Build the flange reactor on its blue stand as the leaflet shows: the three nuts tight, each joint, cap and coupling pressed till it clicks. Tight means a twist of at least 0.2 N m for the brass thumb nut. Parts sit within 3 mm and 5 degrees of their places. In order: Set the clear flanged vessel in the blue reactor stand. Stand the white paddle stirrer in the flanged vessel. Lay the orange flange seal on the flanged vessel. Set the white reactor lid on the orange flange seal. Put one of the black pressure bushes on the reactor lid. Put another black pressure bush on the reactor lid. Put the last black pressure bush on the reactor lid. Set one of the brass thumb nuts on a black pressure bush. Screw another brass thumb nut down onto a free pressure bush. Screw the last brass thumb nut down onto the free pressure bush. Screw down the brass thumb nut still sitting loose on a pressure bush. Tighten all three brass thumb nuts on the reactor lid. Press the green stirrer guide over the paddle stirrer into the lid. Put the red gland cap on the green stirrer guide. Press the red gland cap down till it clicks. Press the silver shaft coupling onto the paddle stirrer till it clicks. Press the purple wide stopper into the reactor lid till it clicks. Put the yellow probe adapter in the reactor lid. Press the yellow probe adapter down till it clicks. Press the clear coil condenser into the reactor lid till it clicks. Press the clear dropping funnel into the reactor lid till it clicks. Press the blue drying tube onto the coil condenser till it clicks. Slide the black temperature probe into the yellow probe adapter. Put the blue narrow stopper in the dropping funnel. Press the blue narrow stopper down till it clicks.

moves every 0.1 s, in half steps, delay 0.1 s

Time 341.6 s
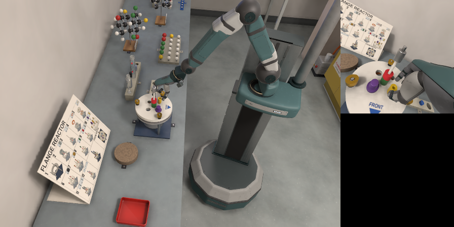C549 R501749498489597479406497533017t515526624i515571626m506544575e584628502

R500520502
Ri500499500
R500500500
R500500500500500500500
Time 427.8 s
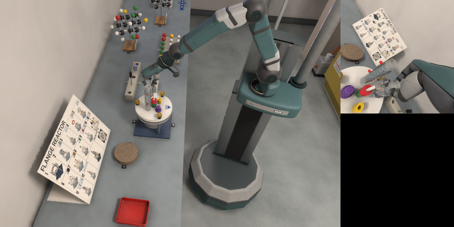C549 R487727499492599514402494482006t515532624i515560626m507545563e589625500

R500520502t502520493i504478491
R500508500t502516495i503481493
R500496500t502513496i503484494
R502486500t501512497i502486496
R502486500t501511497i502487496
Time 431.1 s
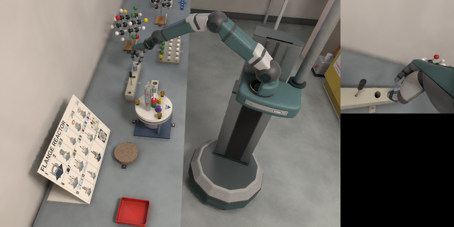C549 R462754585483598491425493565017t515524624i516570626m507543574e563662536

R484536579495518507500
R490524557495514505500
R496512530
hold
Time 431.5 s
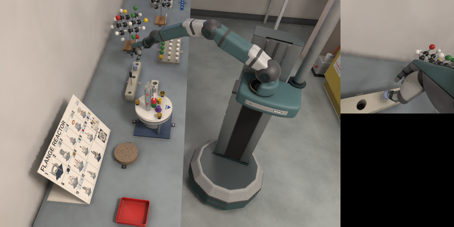C549 R459760597479597489432493573017t515525624i516570626m507543574e561673542

hold
hold
R500522502i500498499
R500544502t501510498i501488497m500500499
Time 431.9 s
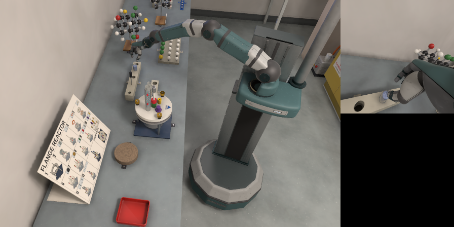C549 R460761597479597490432493573017t515525624i516569626m507543574e561674542

R500556502t500503500i500497500m499500500
R500546502t501516496i502485496m500500499
R502528500t499498501i499503501m500500501
Rt499496501i499505501
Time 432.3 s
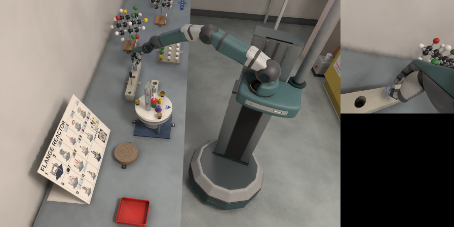C549 R460770597479597490432493573001t516535622i517558623m506543574e559681543

R500500500t499492502
hold
Rt500505500i500496500
hold
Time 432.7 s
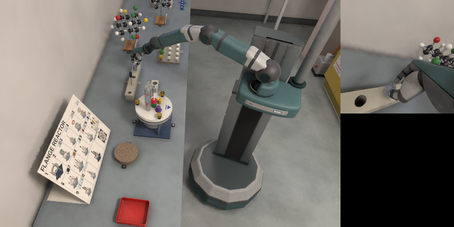C549 R460770597479597490432493573011t515528624i515565625m506543575e559681543

Rt500506500i500495500
Rt500504500i500495500
Rt500504500i500495500
Rt500499500i501495500
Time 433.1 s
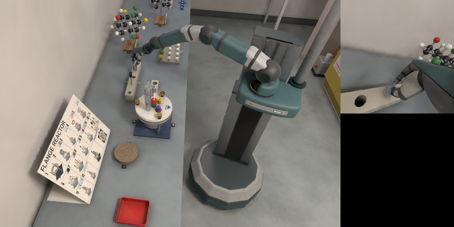C549 R460770597479597490432493573002t515534624i516559626m506543575e559681543

Rt500500499i500498500
Rt500505499i500496499m500500499
R500496500t501508498i501495498m500500497
R500476500
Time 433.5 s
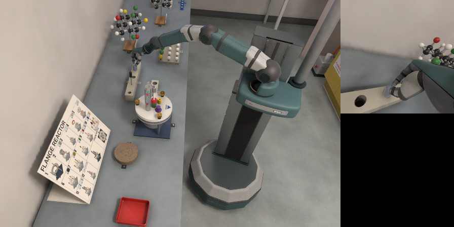C549 R460770597479597490432493573000t515536624i516557625m507543574e559681543

R501454496t501507498i501494498m500500497
R505438481500498502500t500505499i500496499m500500497
R510432461500496500500t500503499i500497499m500500497
R516432436500492500500m500500497
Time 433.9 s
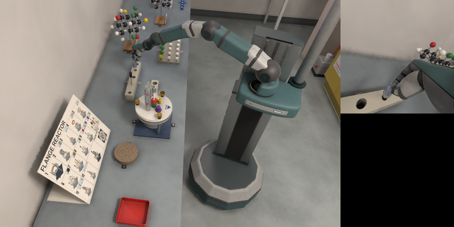C549 R460759594478597490431492572000t515537624i516557625m507544570e561670541

R519436416500490500500
R520440404500488500500t501504499i501496499m500500498
R523440402498488498500t501505499i501495499
R523440402498488498500t501506498i501495498m500501498
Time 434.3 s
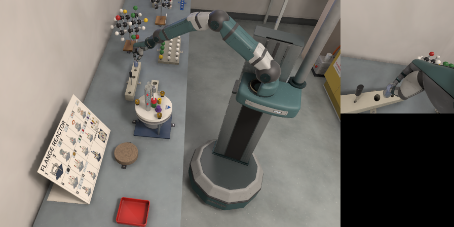C549 R465746576479597488426492567000t515536624i516556625m507544567e567652531

R521440402498488500500t501507498i501494498m500501498
R521440402500486500500i501494498m500500497
R521440400500486498500m500500497
R521438400498486498500
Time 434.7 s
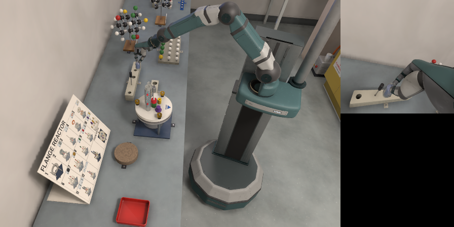C549 R470734556480597487420492559000t515537624i516556625m507544564e575639521

R521438400498486498500
R519438400498486500500
R519440400500484500500
R521440400500484500500
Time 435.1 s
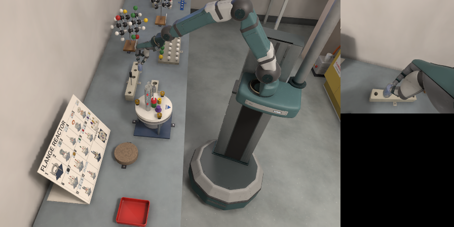C549 R475721536482597484414492551000t515537624i516556625m507545563e584629512

R521440400500484498500
R521438400498484498500
R521440400498482500500
R521440400500482500500
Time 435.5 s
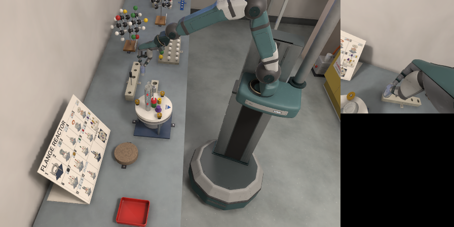C549 R480709516484597482409492541000t515537624i516556625m507545563e595623505

R521442398500482500500
R522446396498482498500
R521456398498482498500
R517472412500484500500
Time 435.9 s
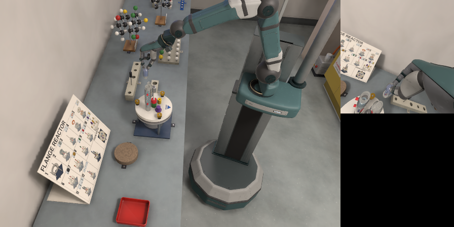C549 R484698496487597480404493528000t515537624i516556625m507545563e603619500

R512488433500488500500
R508498461500492500500
Rt501504499i500496499
Rt501503500i500497499m500500502
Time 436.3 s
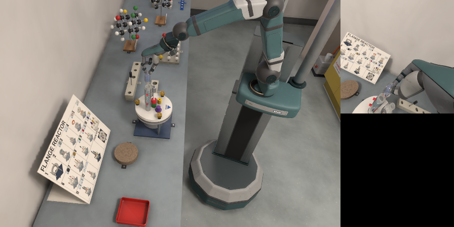C549 R486696487488597480403492522000t515537624i516556625m507545563e605619499

Rm500500503
hold
Rm500500502
R500504500
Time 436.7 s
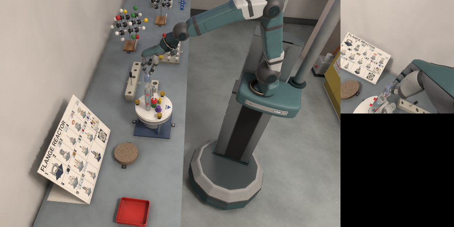C549 R486696487488597480403492522000t516536625i516556625m507544566e605619499

R500508500
R500512500
R500514500
R500512500m500499501
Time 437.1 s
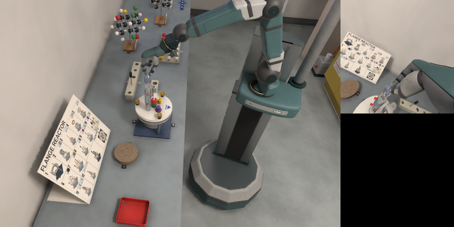C549 R486699487488597480403492522000t516536625i516556625m507544567e604619499

hold
hold
hold
R500500500496504497500
R498500502495506493500
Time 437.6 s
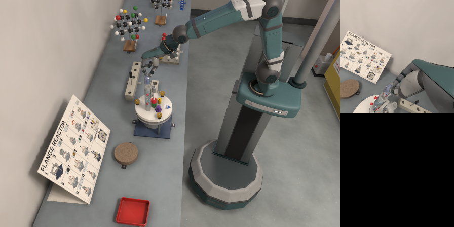C549 R486699487488597479403493522000t516536625i516556625m507543568e604619499

R498500502495506491500
R498498502497504493500
hold
hold
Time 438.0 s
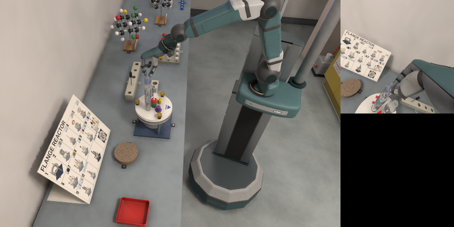C549 R486699487492597477404498526000t516536625i516556625m507543568e602620499

R500500500
hold
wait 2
R500502500
R500506500
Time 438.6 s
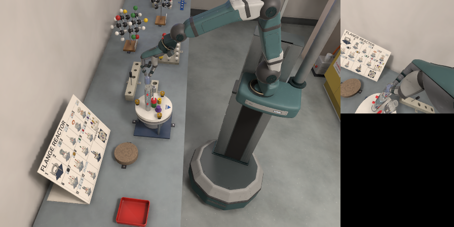C549 R486699487492597477404498526000t516536625i516556625m507543568e602620499

R500508500
R502506500
R502506500
R500506500
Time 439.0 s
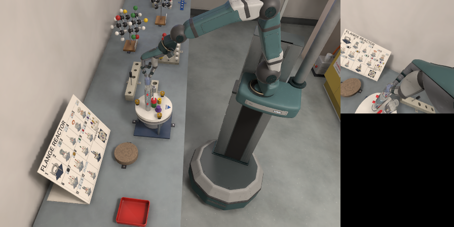C549 R486701487492597477404498526000t516536625i516556625m507543568e602620499

hold
hold
hold
R500504500
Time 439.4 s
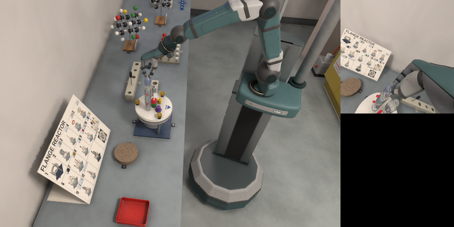C549 R486701487492597477404498526000t516536625i516556625m507543568e601620499

R500508500
R500512500
R502510498
hold
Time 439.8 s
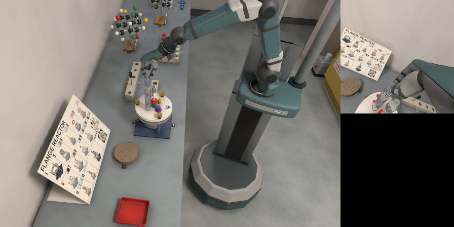C549 R486703487492597477403498526000t516536625i516556625m507543568e601620499

R500502500
hold
hold
Rt500503499i500498500
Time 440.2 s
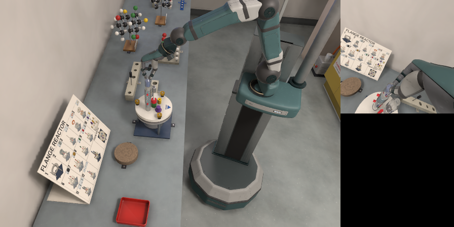C549 R486704487492597477403498526000t516536625i516557626m507543568e601620499

R500502500t500501500i500499500
Rt500499500i500501500
Rt500496500i500503499
R498502498
R499502496
R499500496
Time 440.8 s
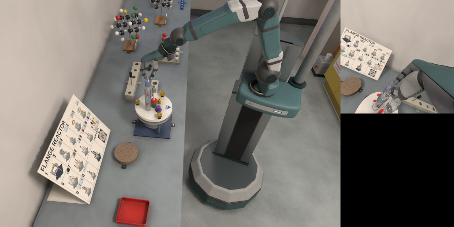C549 R486704487492597477403498526003t516533625i516559625m507543568e600620498

hold
hold
hold
Rt500506500i500498501m499500507
hold
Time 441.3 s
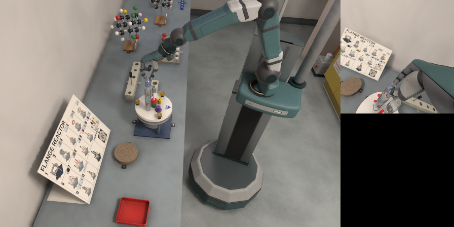C549 R486704486492597477403498526003t516533625i516559625m507543569e600620498

Rt499502500i500497501
Rt500504499i500497499m500500501
Rt500507497i501493497m500500498
Ri501495497m500500497
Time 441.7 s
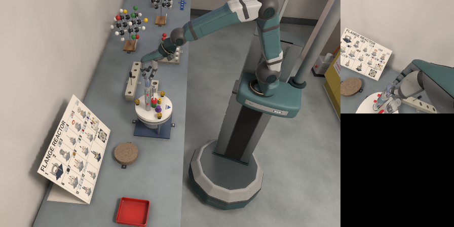C549 R486704487492597477403498526000t515536625i516557625m506543574e601620498

Rt501509498i501493498m500500497
Rm500500497
Rm500500497
Rm500500497
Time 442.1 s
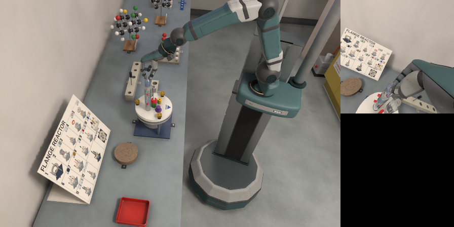C549 R486704487492597477403498526000t515537625i516557625m506544570e601620498

Rm500500497
hold
R499504504500502500500
hold
hold
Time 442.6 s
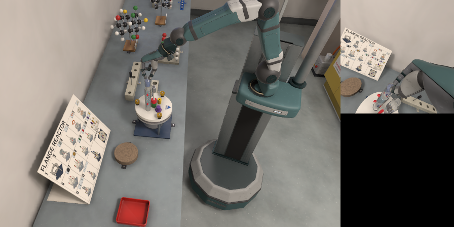C549 R486704487492597477404498527000t515537625i516557625m506544567e601620499

Rm500500501
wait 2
R498512500
R498522500
R498530498m500500501
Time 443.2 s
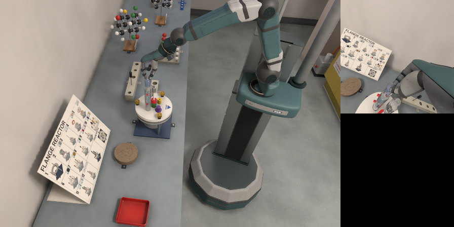C549 R486704487491597476404498527000t516537625i516557625m506544568e600620498

R498536498500500498500
R496538497
hold
hold
R496524497
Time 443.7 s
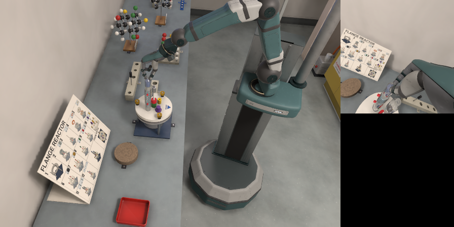C549 R486704487490597476404497527000t516537625i516557625m506544569e600620498

R496512499
R496500499m500500499
R498490502
R498488502
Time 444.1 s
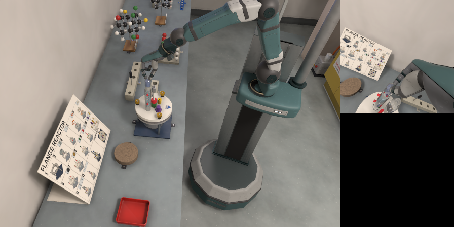C549 R486704487492597476404499527000t515537625i516557625m506544569e601620499

Rt501509497m500500499
Rt502510497i501494498m500500498
Rt502511497i501493498m500500497
Rt502507498i501495498m500500498
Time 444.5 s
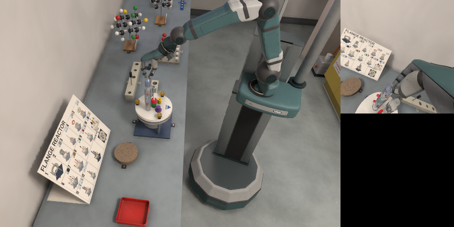C549 R486703487492597477404498527000t514538625i516555625m506544567e601620499

Rt501502499i500499499m500500501
R498494498t500499500i500502500
R498476500t500497500i499504500
R500460502t500495500i499506500
